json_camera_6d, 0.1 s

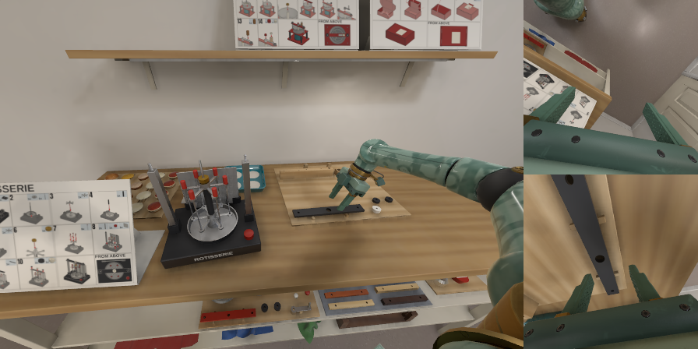R 282 101 657, -35 80 48, 11 54 -83, 58. L -712 148 125, 0 84 55, -91 23 -36, 110. Base. Head -25 34. Camera 1438, 0 -83 -55
{"right": {"position": [0.282, 0.101, 0.657], "rotation": [0.929, 0.239, 0.282, 0.113, 0.543, -0.832], "gripper": 0.058}, "left": {"position": [-0.712, 0.148, 0.125], "rotation": [0.425, 0.499, -0.755, -0.905, 0.231, -0.357], "gripper": 0.110}, "base": [0.000, 0.000, 0.000], "head": [-0.431, 0.585]}

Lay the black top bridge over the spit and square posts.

{"right": {"position": [0.286, 0.098, 0.678], "rotation": [0.933, 0.230, 0.277, 0.112, 0.547, -0.830], "gripper": 0.058}, "left": {"position": [-0.712, 0.148, 0.125], "rotation": [0.425, 0.499, -0.755, -0.905, 0.231, -0.357], "gripper": 0.110}, "base": [0.000, 0.000, 0.000], "head": [-0.432, 0.586]}
